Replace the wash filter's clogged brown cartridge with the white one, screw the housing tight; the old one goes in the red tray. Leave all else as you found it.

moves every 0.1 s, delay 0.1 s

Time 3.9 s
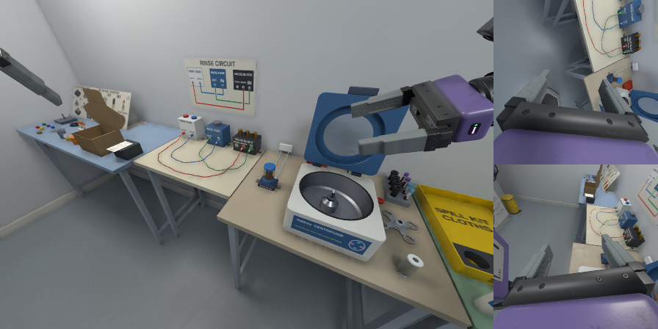C535 R548528320416541536527472592094e631561247 L403524323507586551578464551094e378542247

R501500499 B512501551
B509501539
B506500525
L502499500 B504500510
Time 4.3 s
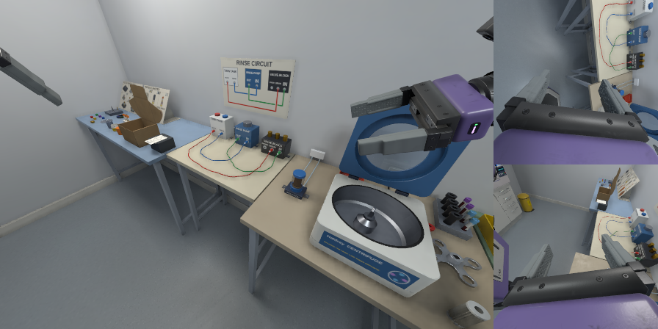C535 R548528320416541536527472592094e631560247 L403524323507586551578464551094e378542247

R503499499 B508500501
R503500499 B519500496
B534500494
B547500491
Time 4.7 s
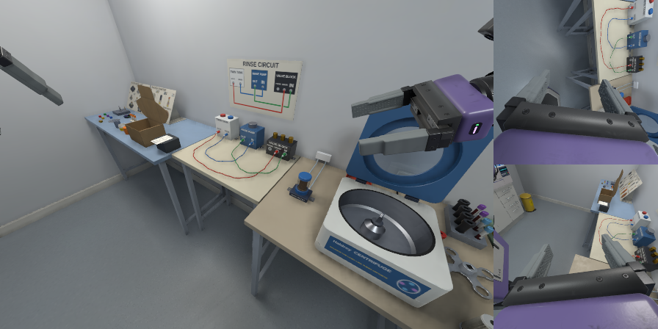C535 R549528320416540537527472592094e631561249 L403523323507586551579464550094e378542249

B557500489
B563499488
B566499487
B564499488
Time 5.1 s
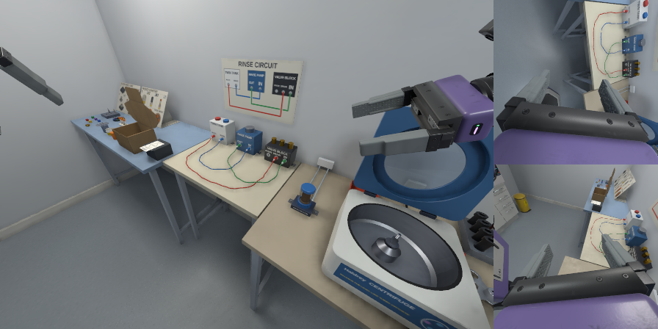C535 R549528319416541537527472592094e631561247 L403524323507586551578464551094e378542247

B558500491
B550500492
B538500493
B525500494
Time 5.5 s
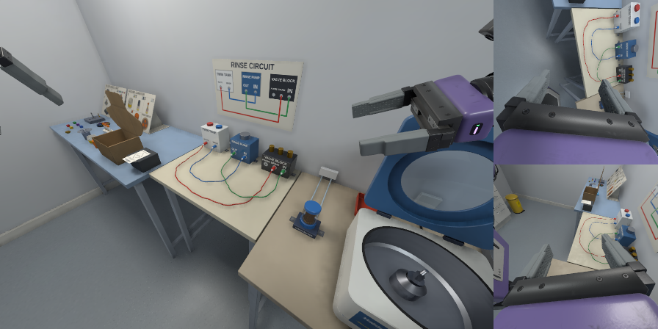C535 R549528319416541536527472592094e631561246 L403524323506586550578464551094e378542246

hold
B502500494
B498500486
B499500474
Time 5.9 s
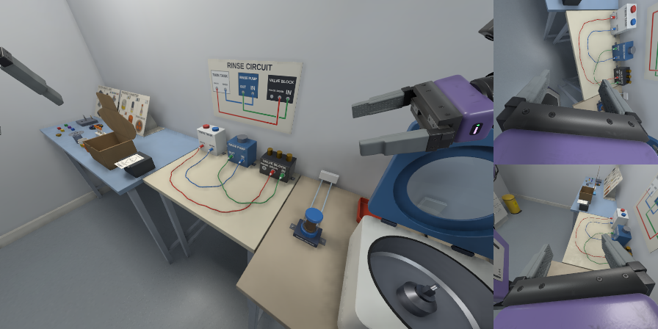C535 R549528319416541536527472592094e631561246 L403524323507586550578464551094e378542247

L501501503 B500500463
R502501502 L502501504 B501500452
B500500442
L502499500 B500500434
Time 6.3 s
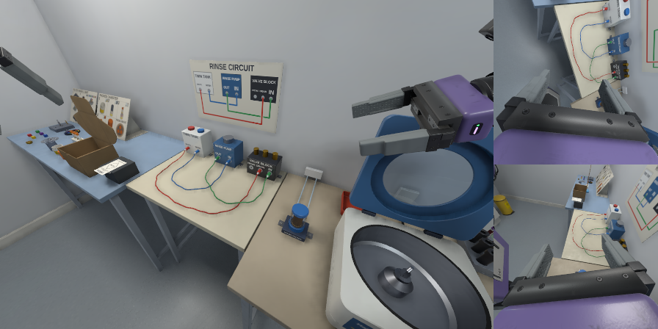C535 R549528319416541536527472592094e631561247 L403524323507586551578464551094e378542247

B500500428
R501499499 B500500423
B500500418
B500500415
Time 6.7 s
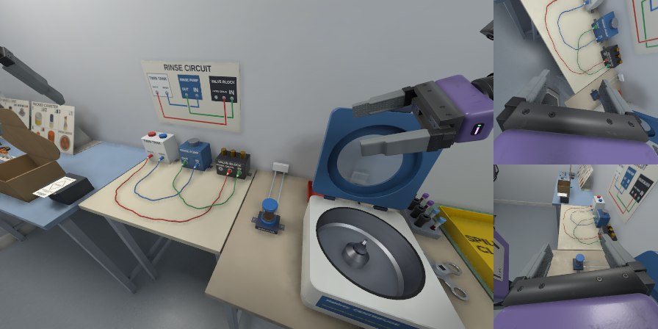C535 R549528319416540536527472592094e631561247 L404523323507586551578464551094e378542248

B500500414
B500500415
B500500417
L500500500 B500500421
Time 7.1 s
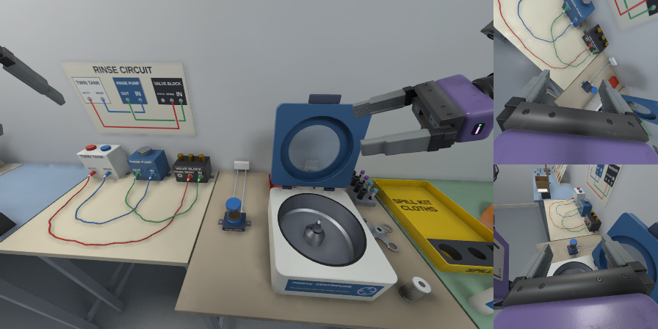C535 R549528319416540536527472592094e631561247 L404524323507586551578464551094e378542248

B500500426
B500500432
B500500440
L499500499 B500500449
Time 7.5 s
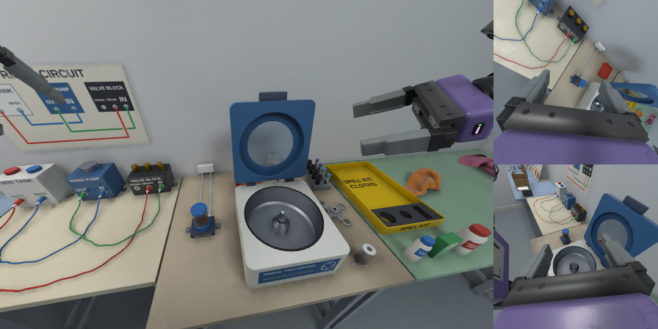C535 R549528319416540536527472592094e631561247 L404524323506586551578464551094e378542248

B500500458
R498500500 L498500499 B500500468
B500500479
L499500499
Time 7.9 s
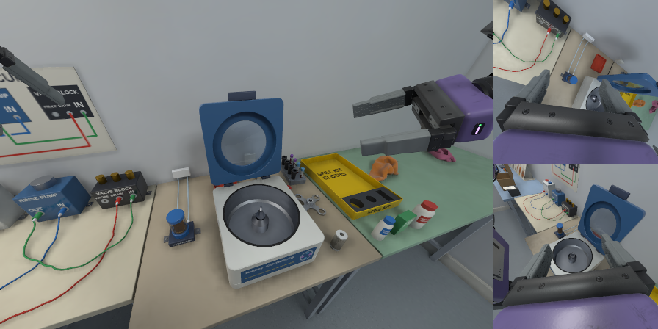C535 R549528319416540536527472592094e631561247 L403524323506586551579464551094e378542248

L498500499
hold
L499500499
hold
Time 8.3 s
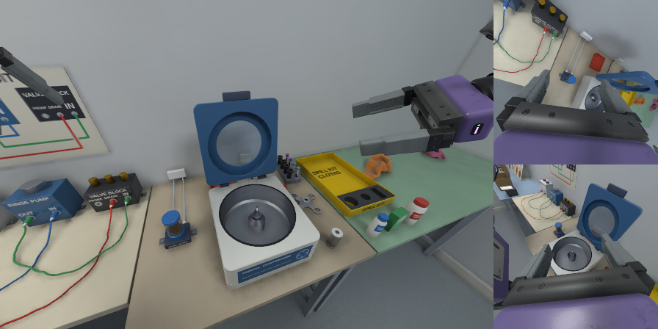C535 R549528319416540536527472592094e631561247 L403524323507586551578464551094e378542248

R500500500
hold
hold
L504510501498503501500
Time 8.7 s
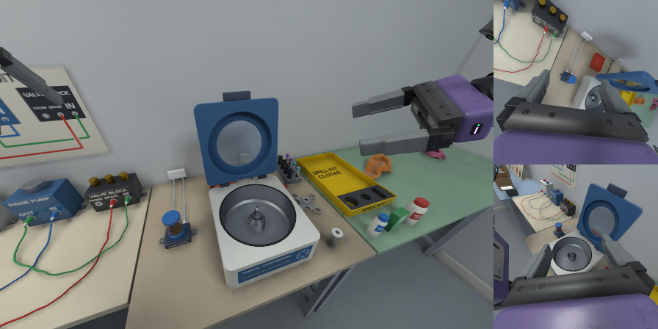C535 R549528319416540536527472592094e631561247 L403524323507586551578464551094e378542248

L510521503496507502497
L518537506494512504500
L523547507492515505500
L527556508491518506500
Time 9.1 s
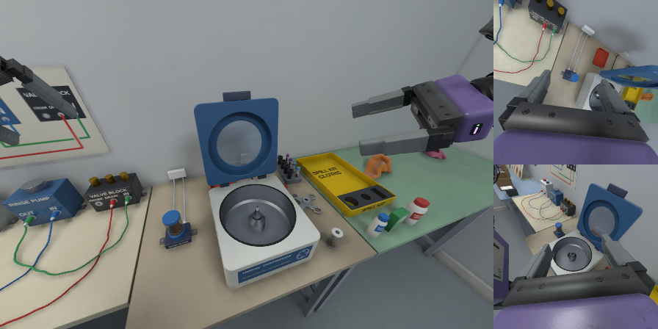C535 R549528319416540536527472592094e631561247 L407531324508588546583469545091e377544248

L528560508490519507497
L529562508489520507500
L529562508489521507500
L530562508489521506500
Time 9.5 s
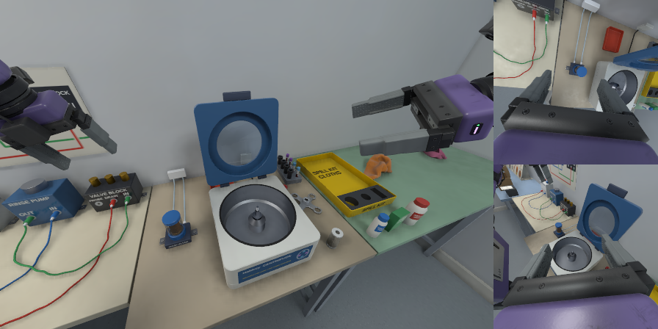C535 R549528319416541536527472592094e631561247 L416550327509594534594480529088e375549251

L530562509489521506496
L529562509489520506500
L528562509489520507500
L528562508489520507500
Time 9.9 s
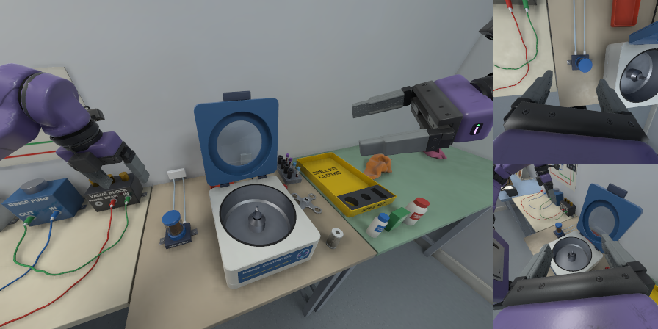C535 R549528319416541537527472592094e631561247 L426571330508598519599490508084e376553257

L528561508490520507497
L527558508490519506500e513509529
L524553507491517505500
L519542506493514504500
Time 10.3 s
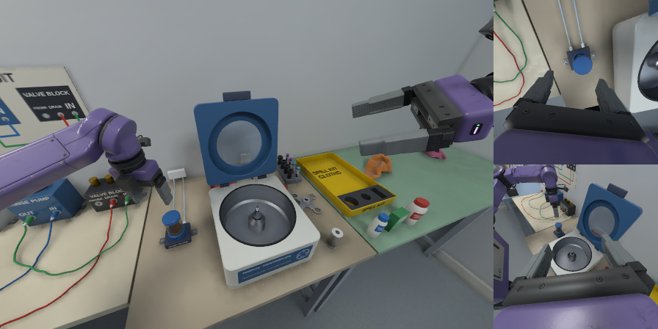C535 R549528319416541537527472592094e631561247 L435591333503600506599498487081e379554265

L513530504495510503500
L507516502
L503508501499503501500
hold
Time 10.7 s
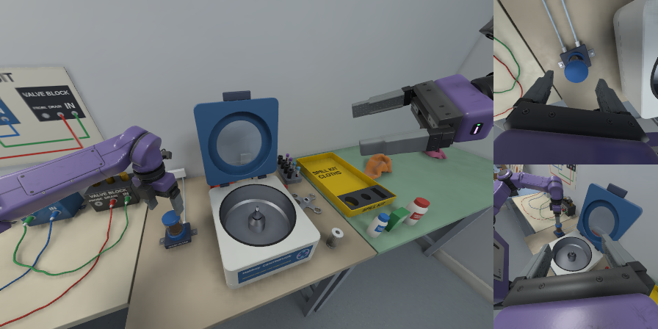C535 R549528319416541536527472592094e631561247 L439601334500600500597500476081e383556272

L500501500
hold
hold
L501508500
L501516500
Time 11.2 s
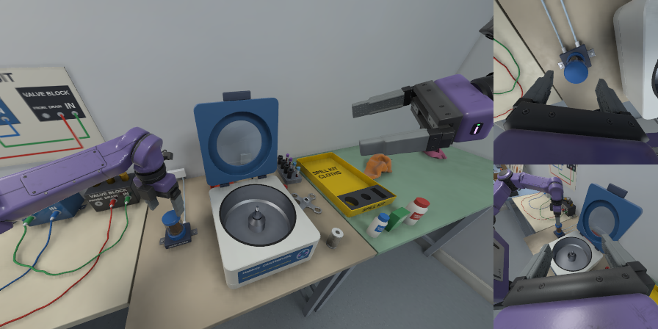C535 R549528319416540536527472592094e631561247 L439601334500600500597500475081e383556272

L500525500
L500528501
L500531500
L500530500
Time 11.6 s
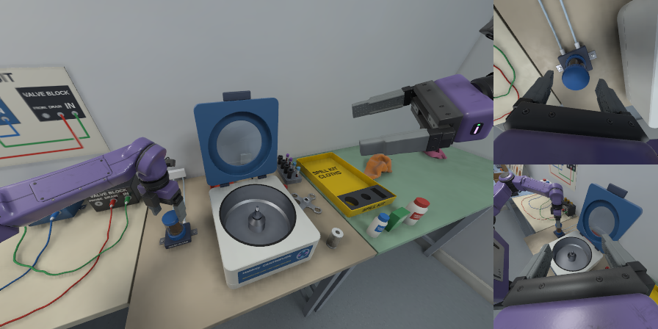C535 R549528319416541536527472592094e631561247 L439609334500600500597500475081e383559273

L500526500
L500520500
L500513500
L500507500
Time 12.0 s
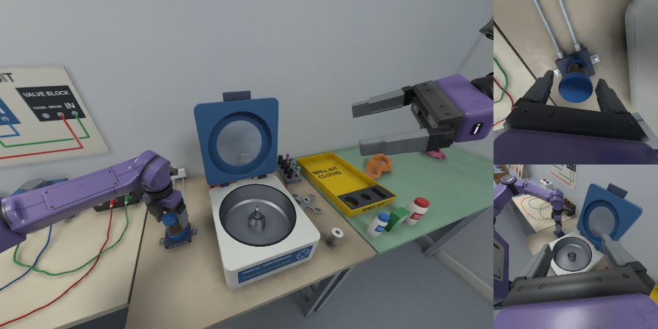C535 R549528319416541536527472592094e631561247 L439617334500600500597500475081e382562273

L500503500
hold
hold
L500500500500500500460
L500500500500500500460
